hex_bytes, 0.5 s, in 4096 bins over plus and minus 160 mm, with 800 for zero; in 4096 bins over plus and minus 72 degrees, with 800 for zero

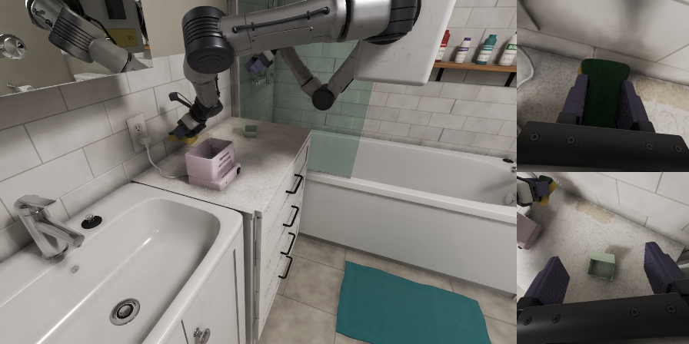R -29 176 1201, -71 65 -28, -30 9 95, 94. L -284 355 881, -70 68 22, 30 0 95, 38. Base. Camera 1306, 1 52 86, 100 -1 0

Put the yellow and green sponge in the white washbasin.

8008008008008008000008A23DC58D88788479FA09800800800
